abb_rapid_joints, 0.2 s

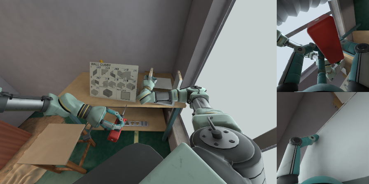R joints 54 59 -75 113 23 -125 40, 570 -485 985, 68 -73 -1, 72 67 -21, 7, tips 0 -20 145, 1 6 145, -8 4 145. L joints 113 9 -134 104 5 46 55, 336 -115 978, -51 -67 -53, 24 48 -84, 26, tips 0 46 145, 10 -6 141, 2 -5 143. Torso joints 334. Base. Head -34 40. Camera 96 -50 1378, 63 -43 -65, -57 -82 0
T_ROB_R: MoveAbsJ [54.3,58.6,-75.2,112.6,22.7,-125.0,39.8], vmax, fine, tool0;
T_ROB_R: g_MoveTo 6.8;
T_ROB_R: Set_thumb [0.0,-19.9,145.1];
T_ROB_R: Set_index [0.9,5.5,144.6];
T_ROB_R: Set_middle [-7.7,4.0,144.8];
T_ROB_L: MoveAbsJ [113.3,8.6,-133.7,103.8,5.1,45.7,54.6], vmax, fine, tool0;
T_ROB_L: g_MoveTo 25.9;
T_ROB_L: Set_thumb [0.0,46.2,144.9];
T_ROB_L: Set_index [9.8,-6.1,140.7];
T_ROB_L: Set_middle [1.5,-4.8,143.4];
Set_torso [334.3];
Set_base [0.0,0.0,0.0];
Set_head [-34.5,40.2];

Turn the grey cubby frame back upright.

T_ROB_R: MoveAbsJ [52.8,57.9,-77.7,110.3,15.7,-125.1,42.1], vmax, fine, tool0;
T_ROB_R: g_MoveTo 52.1;
T_ROB_R: Set_thumb [0.0,20.4,114.2];
T_ROB_R: Set_index [-36.4,-21.3,88.2];
T_ROB_R: Set_middle [34.3,-19.7,90.5];
T_ROB_L: MoveAbsJ [113.5,8.6,-133.8,103.9,5.1,45.7,54.6], vmax, fine, tool0;
T_ROB_L: g_MoveTo 35.8;
T_ROB_L: Set_thumb [0.0,-4.8,122.1];
T_ROB_L: Set_index [-25.3,15.1,102.9];
T_ROB_L: Set_middle [38.0,21.3,88.6];
Set_base [0.2,-0.1,0.0];
